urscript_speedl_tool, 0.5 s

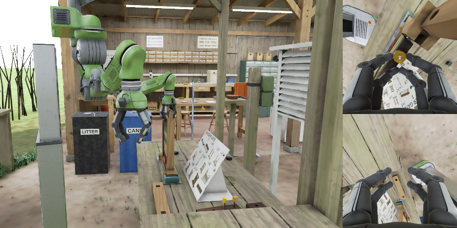R -120 227 837, 1 100 1, -99 1 16, 34, tips 19 -25 147, 18 25 147, -18 24 146, -18 -25 147. L -13 338 1714, 0 100 0, 76 0 65, 27, tips 19 20 147, 18 -22 147, -18 -8 147, -18 6 148. Base. Camera 1364, 0 18 98, 100 -1 0

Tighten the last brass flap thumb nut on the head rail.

speedl(in_tool([0.000, 0.000, 0.000, 0.00, 0.00, 0.00]), a=5) # right
rq_move(186) # right
set_thumb([0.000, 0.000, 0.000]) # right
set_index([0.000, 0.000, 0.000]) # right
set_middle([0.000, 0.000, 0.000]) # right
set_ring([0.000, 0.000, 0.000]) # right
speedl(in_tool([0.001, 0.000, -0.001, 0.00, 0.00, 0.01]), a=5) # left
rq_move(245) # left
set_thumb([0.000, -0.065, -0.038]) # left
set_index([0.000, 0.087, -0.059]) # left
set_middle([0.000, 0.077, -0.069]) # left
set_ring([0.000, -0.079, -0.072]) # left
set_base([0.000, 0.000, 0.000])
